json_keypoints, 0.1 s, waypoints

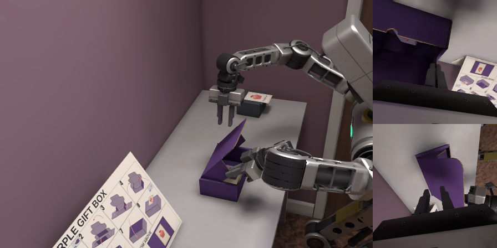R 515 0 232, 2 16 -99, -100 6 -1, 26. L 464 131 117, 81 -1 -59, 0 100 -3, 2. Base. Camera 211 1065 960, 33 -77 -55, -94 -34 -7
{"right": {"points": [512.5, -18.7, 350.3, 538.0, -1.2, 232.0, 492.0, 1.5, 231.5]}, "left": {"points": [367.3, 132.0, 188.2, 463.9, 141.6, 116.7, 464.0, 119.4, 117.3]}, "base": [0.0, 0.0, 0.000]}

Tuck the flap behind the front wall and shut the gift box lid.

{"right": {"points": [516.8, 4.8, 350.9, 540.5, 21.3, 232.1, 494.3, 22.0, 232.0]}, "left": {"points": [371.5, 132.8, 188.5, 466.4, 144.1, 115.1, 466.9, 121.6, 115.7]}, "base": [0.1, 0.0, 0.000]}
